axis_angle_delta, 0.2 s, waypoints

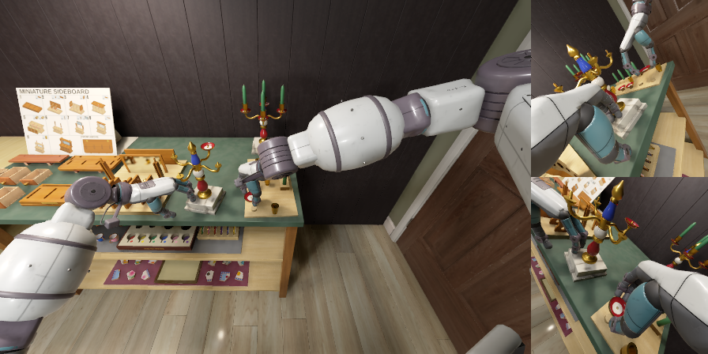R 679 -189 81, 4 1 -100, 100 5 4, 43, tips 22 26 153, 33 90 154, 9 89 155. L 770 40 43, 13 -34 -93, -30 88 -36, 61, tips 22 -17 153, 30 -99 155, 6 -99 155. Base. Head -24 40. Camera 218 -36 558, 71 -32 -64, -41 -91 0

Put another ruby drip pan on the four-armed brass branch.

right position: 7.7 2.8 10.2; rotation: 0.00 0.03 1.00 15.0; gripper: 2.9; thumb: 0.0 0.9 -0.1; index: -0.1 -0.5 -0.1; middle: 0.0 -0.5 -0.1
left position: -0.1 0.1 -1.7; rotation: 0.72 0.69 -0.12 2.4; gripper: 4.6; thumb: 0.0 0.1 0.0; index: 0.0 0.0 0.0; middle: 0.1 0.8 0.1
base: 0.1 0.0 0.0
head: 0.3 0.1
